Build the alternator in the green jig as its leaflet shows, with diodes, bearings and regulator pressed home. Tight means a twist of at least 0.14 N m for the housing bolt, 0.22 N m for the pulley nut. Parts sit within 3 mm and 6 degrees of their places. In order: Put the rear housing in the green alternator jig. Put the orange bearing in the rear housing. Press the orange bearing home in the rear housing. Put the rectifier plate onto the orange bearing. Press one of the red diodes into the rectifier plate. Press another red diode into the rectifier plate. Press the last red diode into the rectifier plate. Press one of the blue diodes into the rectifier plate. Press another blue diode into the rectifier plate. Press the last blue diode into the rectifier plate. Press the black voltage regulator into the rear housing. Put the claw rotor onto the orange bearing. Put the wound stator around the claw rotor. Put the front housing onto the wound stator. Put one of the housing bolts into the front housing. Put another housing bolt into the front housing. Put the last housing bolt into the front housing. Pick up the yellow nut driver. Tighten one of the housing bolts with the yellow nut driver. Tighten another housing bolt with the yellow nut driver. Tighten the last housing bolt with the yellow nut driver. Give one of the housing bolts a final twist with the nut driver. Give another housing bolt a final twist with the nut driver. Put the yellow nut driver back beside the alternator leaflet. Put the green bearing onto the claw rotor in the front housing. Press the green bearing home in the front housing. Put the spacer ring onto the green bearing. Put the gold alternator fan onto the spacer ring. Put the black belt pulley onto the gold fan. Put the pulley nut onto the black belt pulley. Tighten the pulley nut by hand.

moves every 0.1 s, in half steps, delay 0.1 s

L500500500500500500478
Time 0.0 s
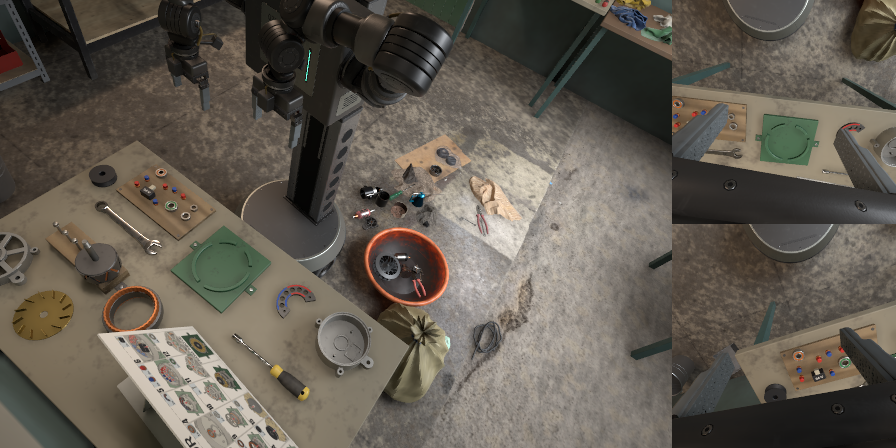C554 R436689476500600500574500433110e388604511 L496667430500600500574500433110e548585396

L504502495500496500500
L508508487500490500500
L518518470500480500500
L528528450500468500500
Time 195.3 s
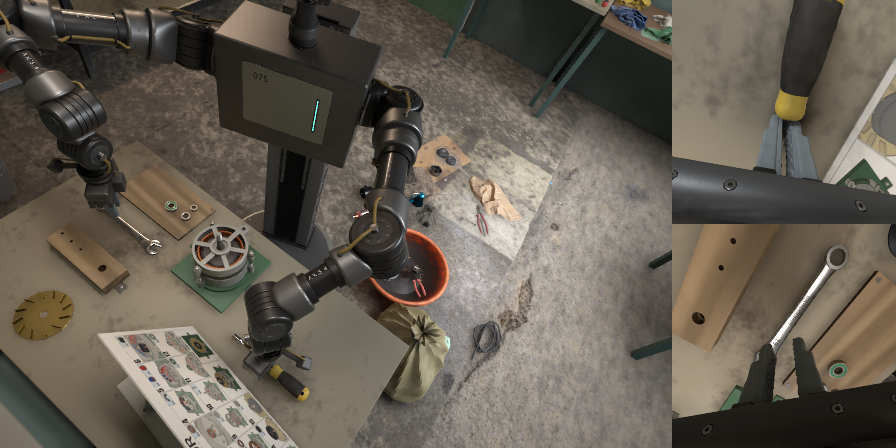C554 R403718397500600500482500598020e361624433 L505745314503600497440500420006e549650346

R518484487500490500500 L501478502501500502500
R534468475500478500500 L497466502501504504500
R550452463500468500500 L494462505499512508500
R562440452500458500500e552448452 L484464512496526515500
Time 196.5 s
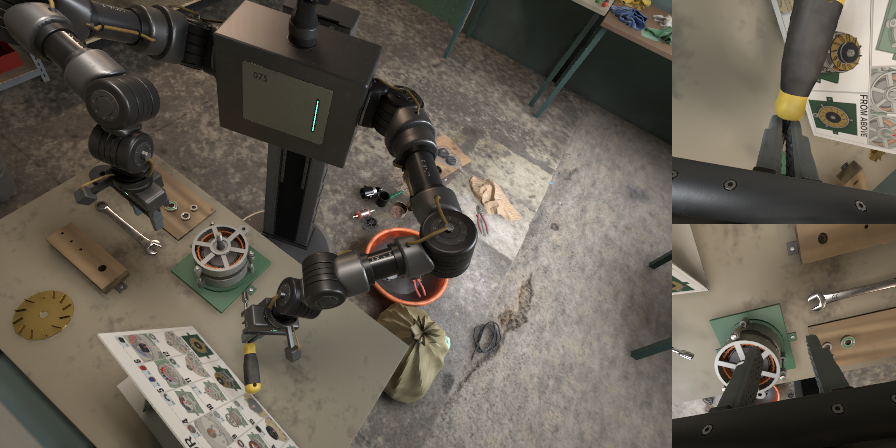C554 R441681367500600500412500548046e396598410 L488723326445583489417445502006e582644346

R574430446500452500500e598444485 L461458531454554539500
R574430446500452500500e607442491 L462458530450550537500
R573430444499450498500e610450494 L462456530446546537500
R571430445499450498500 L462456533441542538500
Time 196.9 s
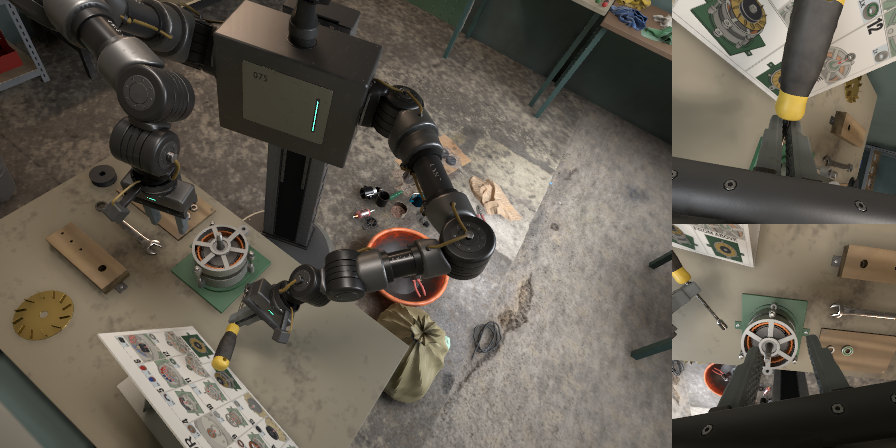C554 R456667356500600501401500515046e417587408 L481715333422560486442436551006e593650348

R568434448500454500500 L464456532438538538500e531546512
R560444453498460501500 L464456532436534535500
R549460462497466500500 L465456530434528536500
R529488476499478498500 L465456530432522535500
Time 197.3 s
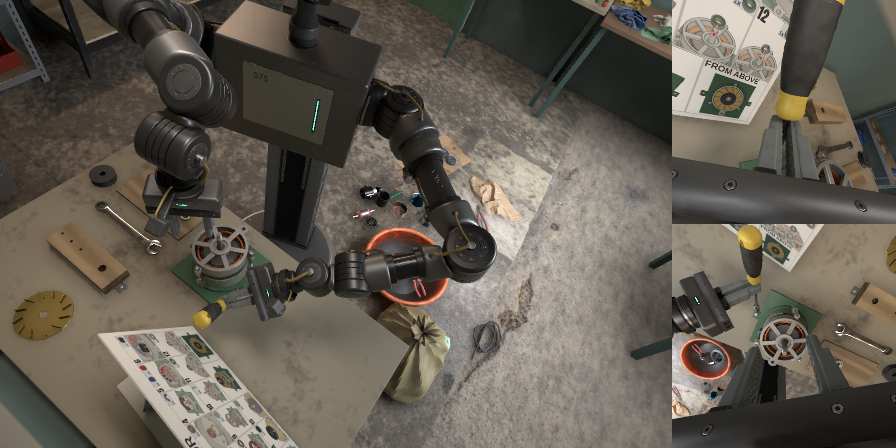C554 R468656347500600500401500487046e439583407 L473706339406532484472458586006e597660351

R513512488500490500500 L466456532432518535500
R502524496500496500500 L468460528436512532500
R499520498 L475466523447508526500e485546506
R500510500 L485476516461504518500e485530503
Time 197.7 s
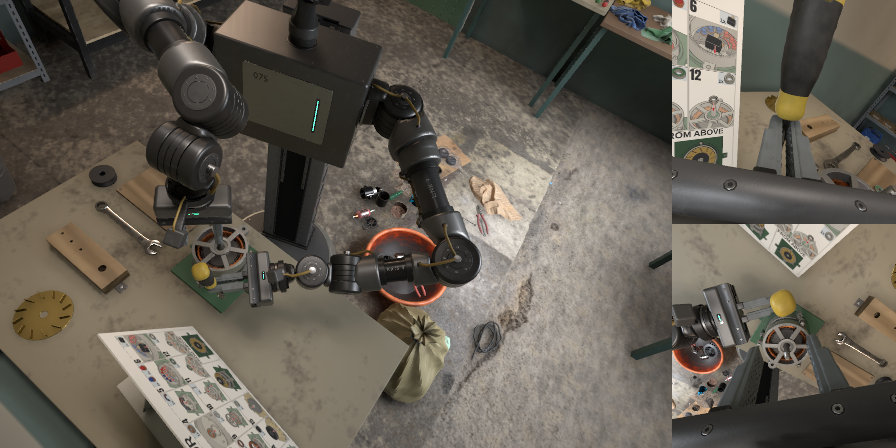C554 R469660346500600501401500484046e440585405 L468699344401507484484490598006e596672352

R501504502 L491484512475502513500
L496494508
L498498504497500502500
hold
